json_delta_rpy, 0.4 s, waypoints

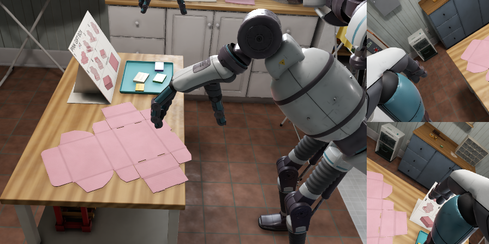R 704 -74 1307, 0 0 -100, 100 0 0, 119, tips 21 -14 152, 30 130 154, 6 130 155. L 624 532 1279, 0 0 -100, -100 0 0, 119, tips 21 13 152, 30 -130 154, 6 -130 154. Base. Camera 678 1191 1772, -5 -79 -61, -100 1 6

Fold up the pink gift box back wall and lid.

{"right": {"position": {"x": -0.2, "y": -0.4, "z": 0.3}}, "left": {"position": {"x": -0.2, "y": -0.3, "z": 0.5}}, "base": {"forward": 13.0, "left": 63.7, "turn_left": 0.0}}
